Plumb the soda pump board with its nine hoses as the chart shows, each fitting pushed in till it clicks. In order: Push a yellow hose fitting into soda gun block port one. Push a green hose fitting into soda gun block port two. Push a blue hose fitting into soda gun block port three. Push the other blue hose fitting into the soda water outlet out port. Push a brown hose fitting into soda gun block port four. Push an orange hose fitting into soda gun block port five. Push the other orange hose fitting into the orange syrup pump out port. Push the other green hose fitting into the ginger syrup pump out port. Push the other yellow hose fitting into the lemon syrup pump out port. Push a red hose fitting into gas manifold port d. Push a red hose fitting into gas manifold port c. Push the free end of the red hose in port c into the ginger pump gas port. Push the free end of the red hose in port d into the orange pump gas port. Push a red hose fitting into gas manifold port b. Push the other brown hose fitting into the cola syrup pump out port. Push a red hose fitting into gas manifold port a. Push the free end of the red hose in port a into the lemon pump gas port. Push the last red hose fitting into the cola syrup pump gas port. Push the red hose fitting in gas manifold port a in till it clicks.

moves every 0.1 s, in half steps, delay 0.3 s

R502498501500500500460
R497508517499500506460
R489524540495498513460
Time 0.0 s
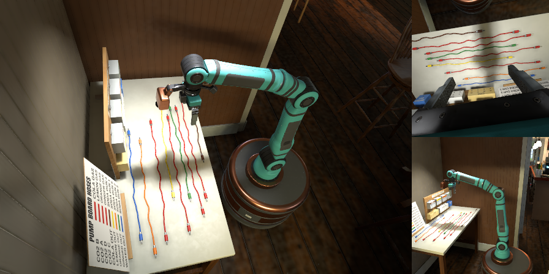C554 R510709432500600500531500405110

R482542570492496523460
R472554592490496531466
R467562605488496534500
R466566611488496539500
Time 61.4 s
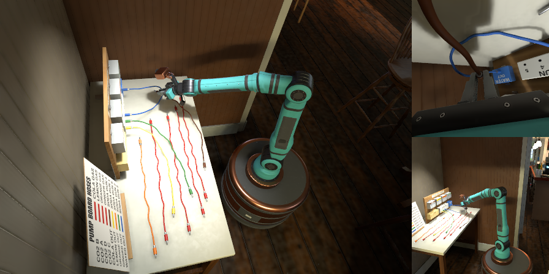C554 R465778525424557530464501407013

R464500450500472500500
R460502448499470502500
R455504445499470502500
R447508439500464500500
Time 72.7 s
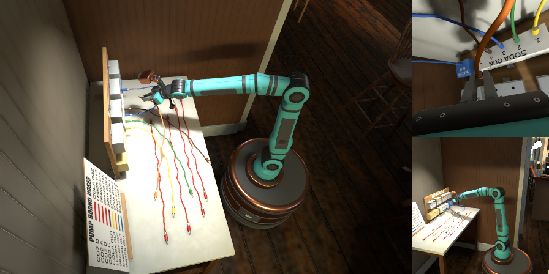C554 R450763501420557517479500402013

R475544525500472500500
R469550524502470501500
R460554519501466503500
R447556514501462503500
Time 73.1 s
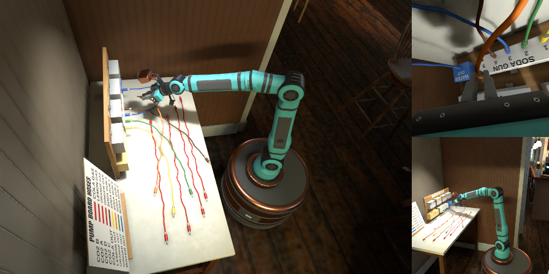C554 R446771507418558503496500400013

R438550504499464502500
R440538497499474502500
R454520493499486502500
R476506494
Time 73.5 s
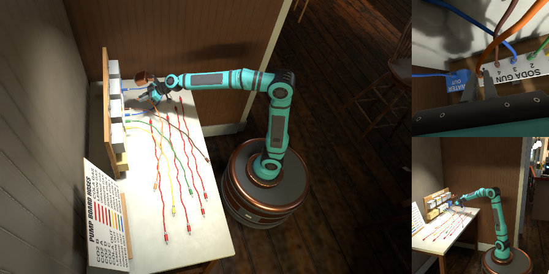C554 R439780510419557489514501401013

R491498495
hold
hold
hold
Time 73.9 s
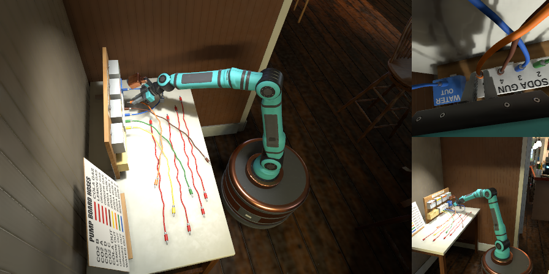C554 R432784509420557482522500402013

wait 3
R495498497502498497500
R487498495
R479498493
R476496494501500498500
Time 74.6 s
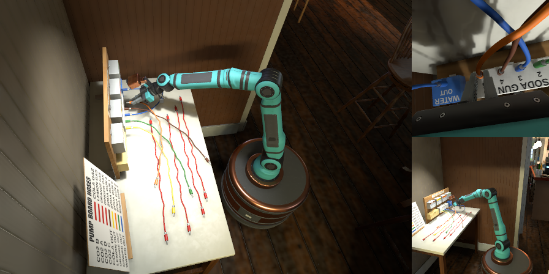C554 R431784509420557482522500403013

R476496494
R476496494
R474498493
R472498493499500502500
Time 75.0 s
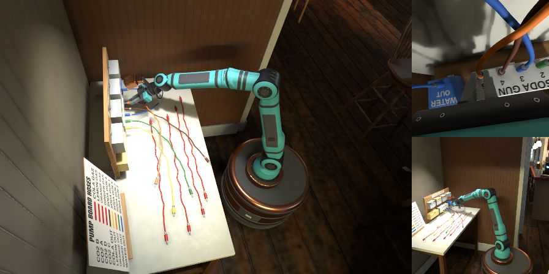C554 R428784508421559482523501403013

R478498495500500500500
R481496494
hold
R490498497
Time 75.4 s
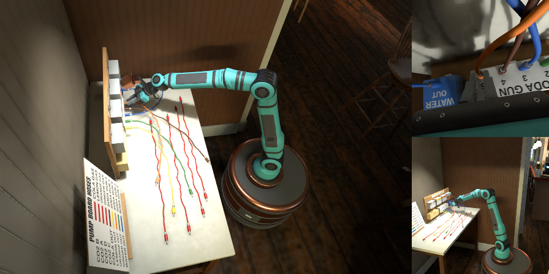C554 R425784508422559481523500403013

hold
hold
hold
hold
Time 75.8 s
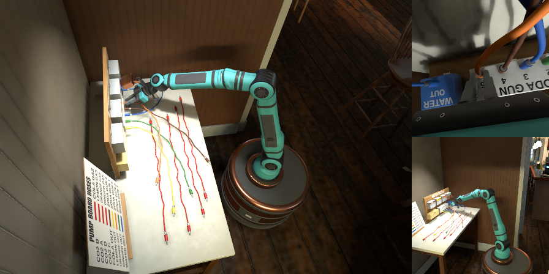C554 R423784507420557481523501403014

hold
hold
hold
hold
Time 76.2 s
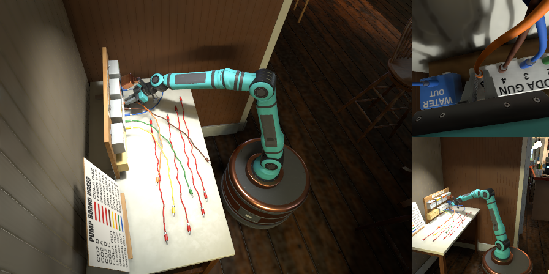C554 R423783507419556481523501403013

hold
hold
hold
hold
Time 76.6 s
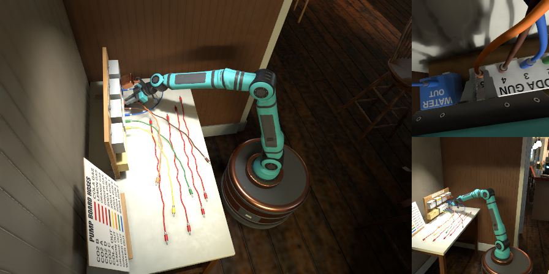C554 R423784507419556481523501403013

hold
hold
hold
hold
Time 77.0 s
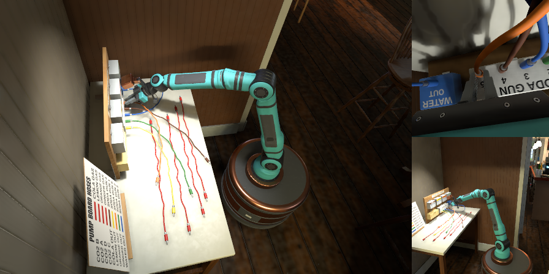C554 R423783507419556481523501403013

R501504498
R503504499499500493513
R505502498
hold
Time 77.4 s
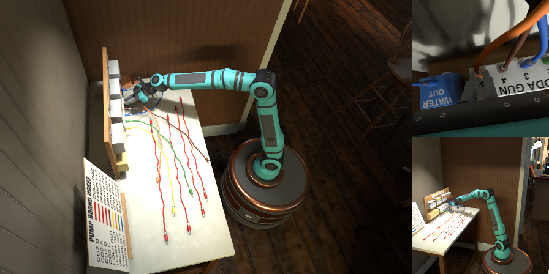C554 R423783507419556481523501403013

R505500498501500494500
R507498499
R520486504
R541468509
